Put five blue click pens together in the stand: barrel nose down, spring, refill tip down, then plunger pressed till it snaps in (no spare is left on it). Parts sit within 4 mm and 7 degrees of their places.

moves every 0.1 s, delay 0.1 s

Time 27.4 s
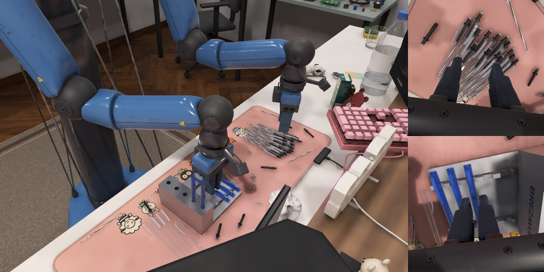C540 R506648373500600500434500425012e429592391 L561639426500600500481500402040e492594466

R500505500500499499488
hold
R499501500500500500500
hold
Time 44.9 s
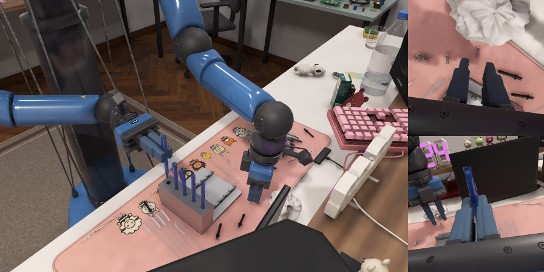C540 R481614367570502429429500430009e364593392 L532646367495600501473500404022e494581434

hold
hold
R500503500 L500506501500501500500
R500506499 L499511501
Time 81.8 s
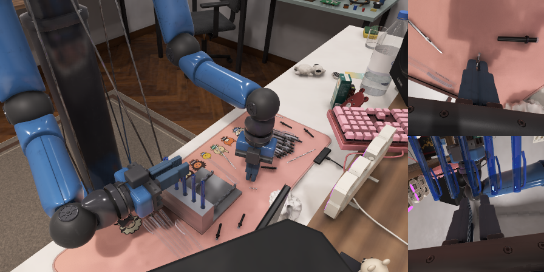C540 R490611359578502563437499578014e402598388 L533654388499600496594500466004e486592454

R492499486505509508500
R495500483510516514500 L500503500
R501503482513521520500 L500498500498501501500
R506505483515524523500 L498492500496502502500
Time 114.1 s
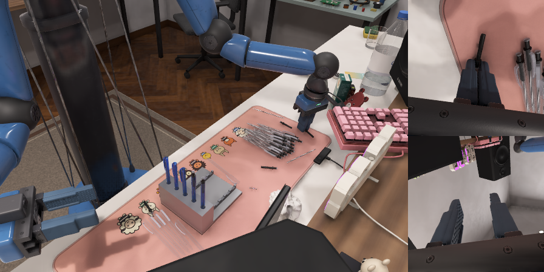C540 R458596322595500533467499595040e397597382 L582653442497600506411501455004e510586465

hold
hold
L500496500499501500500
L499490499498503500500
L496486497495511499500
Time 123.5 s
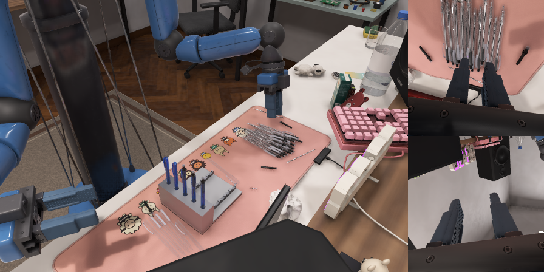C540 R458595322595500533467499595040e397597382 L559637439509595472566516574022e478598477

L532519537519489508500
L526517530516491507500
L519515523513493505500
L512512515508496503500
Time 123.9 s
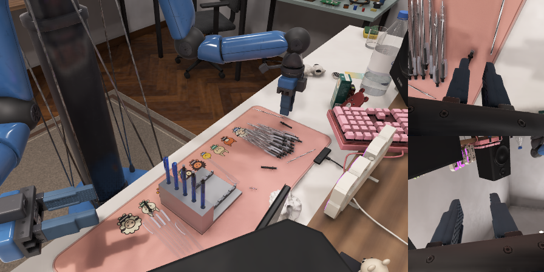C540 R458596322595500533467499595040e397597382 L570644452502600494554504584022e490595475

L506509508504498502500
L503505503
hold
hold
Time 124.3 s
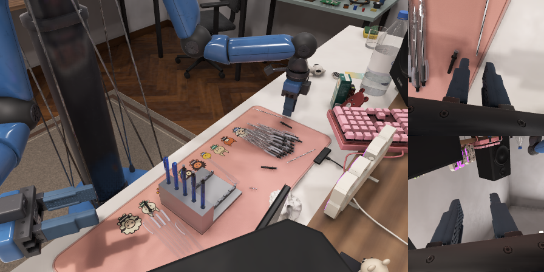C540 R458596322595500533467499595040e397597382 L572647455500600500551500586022e495594474

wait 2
L500505500500500500492
L500509499
L500511499
L500512500
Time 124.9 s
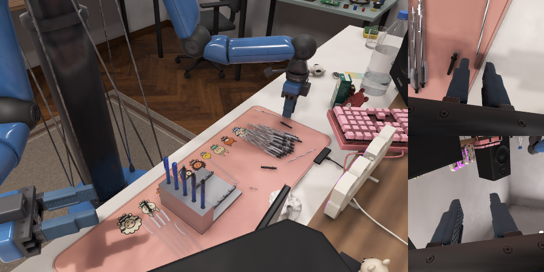C540 R458596322595500533467499595040e397597382 L572648455500600500551500586022e495594474

L500512500
L500512500
L500509500
L500505500500500499486
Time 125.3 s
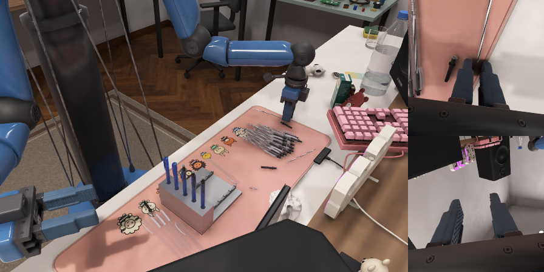C540 R458595322595500533467499595040e397597382 L572654455500600500551500586014e495594474

L500504500
hold
hold
L500503500
L499498500499501500500
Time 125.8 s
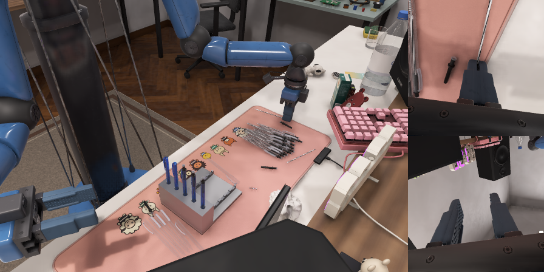C540 R458596322595500533467500595040e397597382 L572654455501600500551500586002e495594474

L498492497497503500500
L491484489492509498500
L483478479487515496500
L475473469483519496500
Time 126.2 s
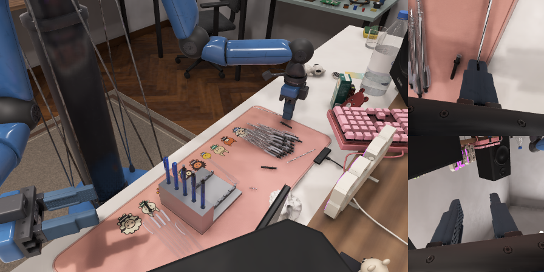C540 R458596322595500533467499595040e397597382 L571650452501600494557504582002e492595475

L469470463481521496500
L465469460480521495500
L464469458480520496500
L463469457481519496500
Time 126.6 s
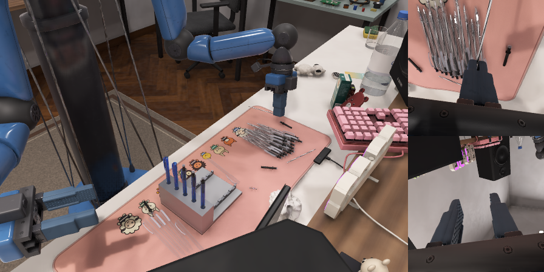C540 R458595322595500533467499595040e397597382 L556635435502593463581520555002e478598477

L462469457481518496500
L462469458480518496500
L462469458480517496500
L461470457480516496500
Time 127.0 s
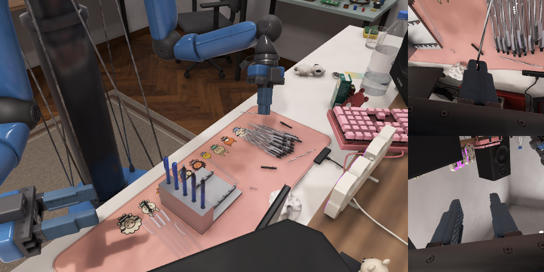C540 R458596322595500533467499595040e397597382 L541623419496581442593525528002e472598479

L460469457480516496500
L459469458480516497500
L459469458480515498500
L459469458480514498500
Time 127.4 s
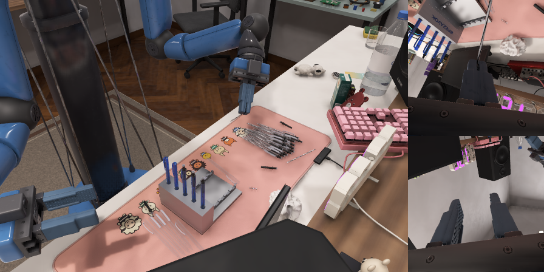C540 R458595322595500533467499595040e397597382 L522607399482559422597522494002e466599481

L459469458479514498500
L459470458478513498500
L460470459479512499500
L460471460479512500500
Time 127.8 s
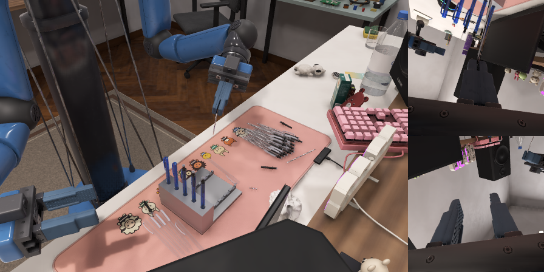C540 R458595322595500533467499595040e397597382 L503593381466534412594513469002e466599481

L463474463479511501500
L469480469481509502500
L476486476484508502500
L484494484489505501500
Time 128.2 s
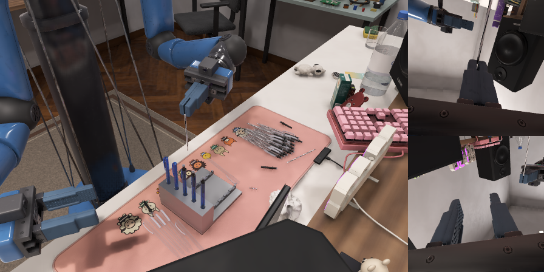C540 R458596322595500533467499595040e397597382 L488582366452508412588503452002e469599478

L491501491494502501500
hold
hold
hold
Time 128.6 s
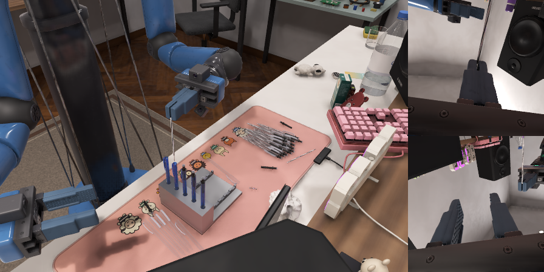C540 R458596322595500533467499595040e397597382 L485582363449500414586500449002e469599477

L500504500500501500500
L499507500
L499512500
L500519500
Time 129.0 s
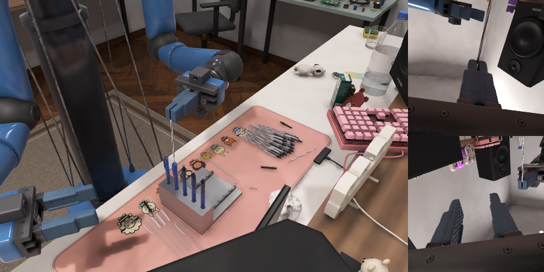C540 R458596322595500533467499595040e397597382 L484584363449500414586500449002e469599477

L500532500
L500542500
L500539501
L501529501501500500500
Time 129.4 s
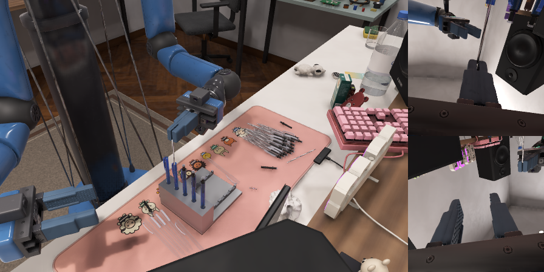C540 R458595322595500533467499595040e397597382 L484597363448500414586500448002e468599478

L500516500
L500506500
hold
L500501500
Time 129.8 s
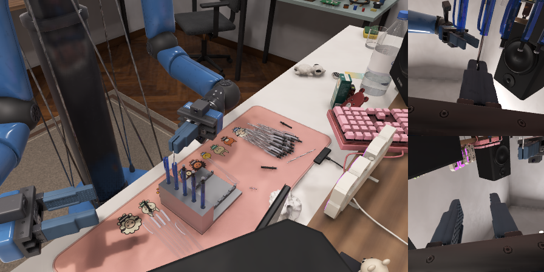C540 R458596322595500533467499595040e397597382 L485603363448500414586500448002e468599478

L500502500
L500512500
L500520500
L500517499
L500510499
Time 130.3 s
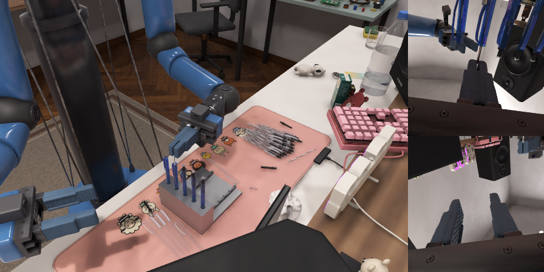C540 R458596322595500533467499595040e397597382 L485607363448500414586500448002e468599477

L501505501
L501503503
L500504502
L500506500499500500513
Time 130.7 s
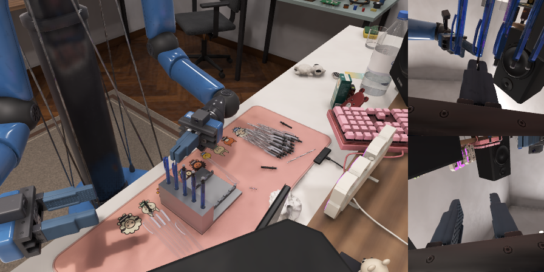C540 R458596322595500533467499595040e397597382 L485610363448500414586500448002e469599477

L500505499
hold
hold
hold
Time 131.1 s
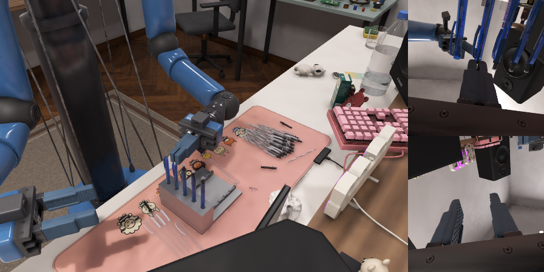C540 R458596322595500533467499595040e397597382 L485611363448500414586500448011e469599477

hold
hold
hold
hold
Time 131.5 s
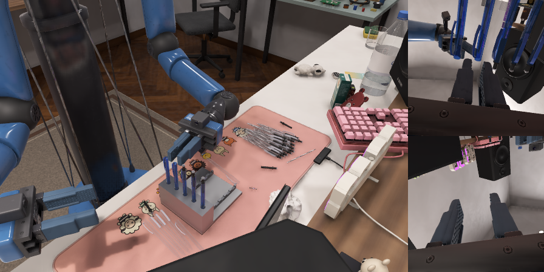C540 R458596322595500533467499595040e397597382 L485611363448500414586500448015e469599477

hold
L503499505
L506498510501499500500
L510499513504496501500
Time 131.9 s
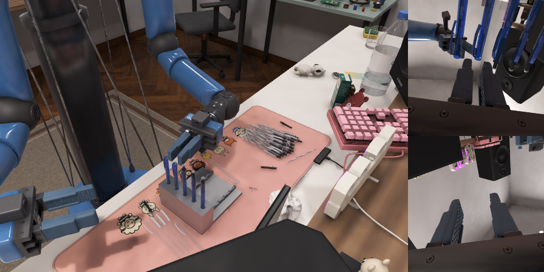C540 R458596322595500533467499595040e397597382 L486611364449500414586500449015e468599478

L514501514507493503507
L521505514513487507500
L527511513519482509500
L532515512521479510500
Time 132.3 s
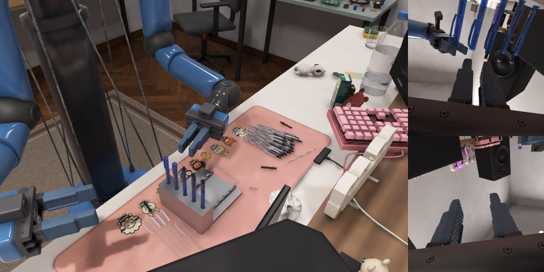C540 R458596322595500533467499595040e397597382 L493612370462511408592514463015e463598485

L536518512522478511500
L538520513523477511500
L539521514523477511500
L538521514523477511500
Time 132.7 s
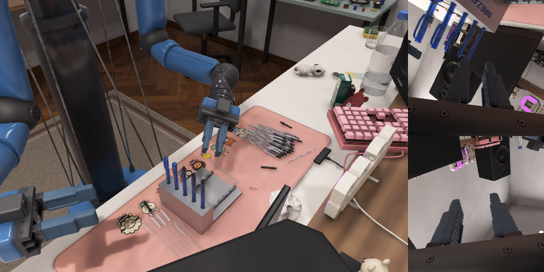C540 R458595322595500533467499595040e397597382 L509620376489539409594534503022e460598487

L537521514524477511500
L537522515524477511500
L537522515524477511500
L536523515524477511500
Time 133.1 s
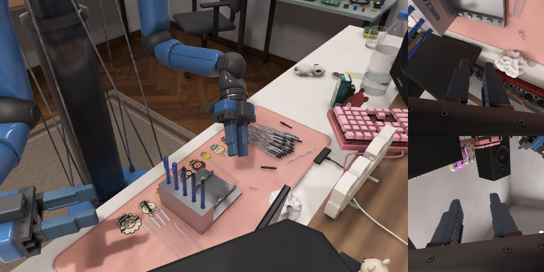C540 R458595322595500533467500595040e397597382 L524627381507565424582540542022e464599483

L534522516524477511500
L533521516524477511500
L532521516523477510500
L530520516522478510500
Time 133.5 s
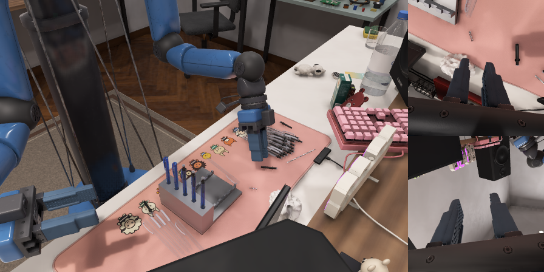C540 R458595322595500533467499595040e397597382 L539636388515589456554529579022e476598471

L526518514521480510500
L520514511518484508500
L513511509514487506500
L508508506509492504500
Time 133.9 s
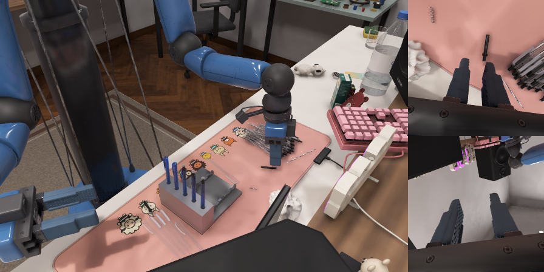C540 R458596322595500533467499595040e397597382 L551644394510599490525507597022e489593457

L505506503504496502500
L502504502
hold
L500501500500500500500
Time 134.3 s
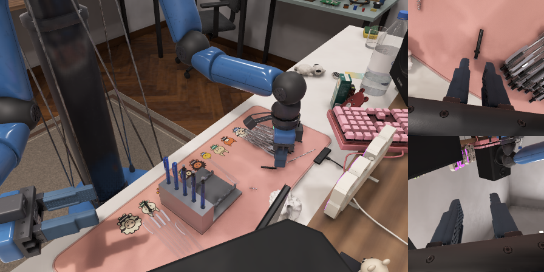C540 R458596322595500533467499595040e397597382 L553646396507600499517500599022e493590453

hold
L500502499
L500510499500501500500
L501517498
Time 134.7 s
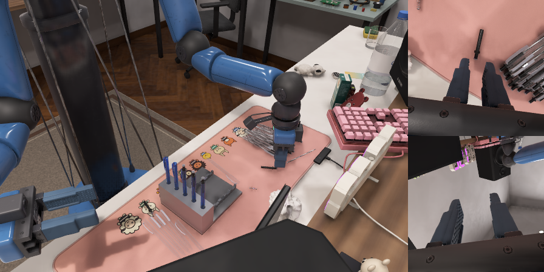C540 R458596322595500533467499595040e397597382 L553648396507600499517500599022e493590453

L502517499500501500500
L501514499
L500509500
L500505500
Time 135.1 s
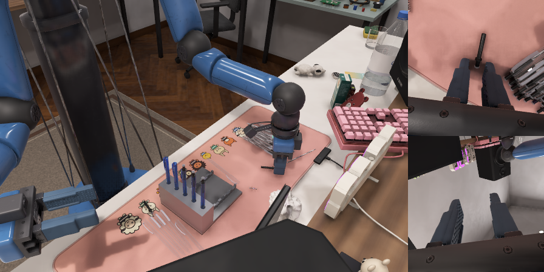C540 R458595322595500533467499595040e397597382 L554653395507600499518500598022e494590453

hold
hold
hold
L500502500
L500501500500500500478
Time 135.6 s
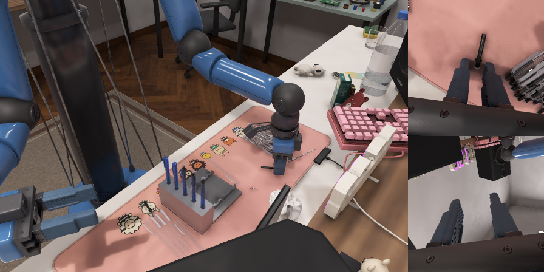C540 R458595322595500533467500595040e397597382 L554653395507600499518500598022e494590453

L500500500
hold
hold
hold
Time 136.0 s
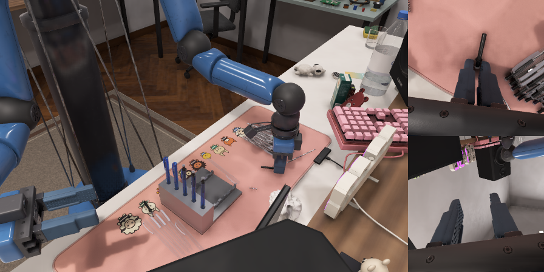C540 R458596322595500533467499595040e397597382 L554653395507600499518500598004e494590453

hold
hold
L500496500499501500500
L498490499498502498500
L493485495493507494500
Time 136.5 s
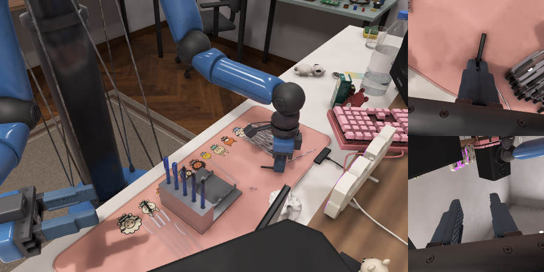C540 R458596322595500533467499595040e397597382 L554652395507600498519501598004e493590454

L487481490487512491500
L478476485482516488500
L470472482479519486500
L466471480478520485500
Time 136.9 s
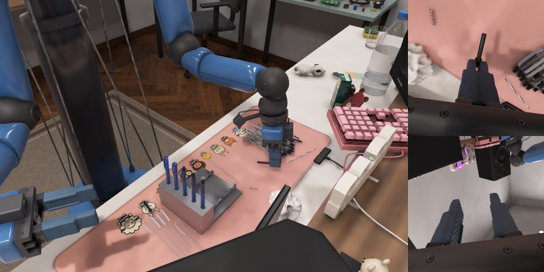C540 R458596322595500533467499595040e397597382 L546642390519595475539516591004e479596466

L464471479478520485500
L463471478479520486500
L462471478479520486500
L460471479478519486500
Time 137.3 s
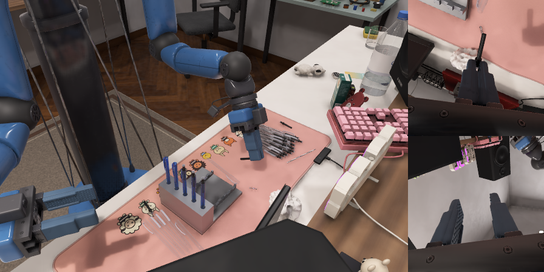C540 R458595322595500533467500595040e397597382 L531629381525576440568530567004e466599480

L459471479478519486500
L459472479479520485500
L458472480478520485500
L457473481478520486500
